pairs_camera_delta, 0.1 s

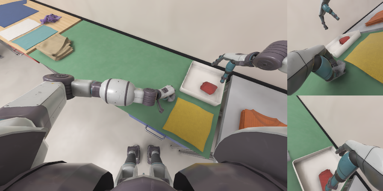R 482 -155 628, 0 45 89, -1 -89 45, 119, tips 21 -14 152, 30 128 154, 6 130 155. L 186 6 739, 25 27 93, -75 66 1, 9, tips 22 -44 153, 29 -72 155, 6 -73 154. Base. Head 0 63. Camera 1514, 0 -45 -89

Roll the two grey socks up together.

R: position x=+0 y=+0 z=+0 rotation rx=+0.0 ry=-0.1 rz=+0.0 thumb thumb_x=+0 thumb_y=+1 thumb_z=+0 index index_x=+0 index_y=+0 index_z=+0 middle middle_x=+0 middle_y=+0 middle_z=+0 | L: position x=+3 y=-8 z=-4 rotation rx=-4.5 ry=-5.6 rz=+1.2 grip=-9 thumb thumb_x=+0 thumb_y=-4 thumb_z=-1 index index_x=+0 index_y=+3 index_z=-1 middle middle_x=+0 middle_y=+2 middle_z=+0 | base forward=+0 left=+0 turn_left=+0.0
